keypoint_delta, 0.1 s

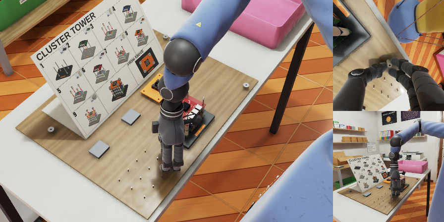R 3 1051 651, -5 98 -21, 24 -19 -95, 3, tips 0 -13 177, 15 14 179, -15 11 178. Camera 1088, 0 78 62, 100 0 0

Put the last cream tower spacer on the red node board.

R500499499501499496499501505t500502499i500496499m500500499
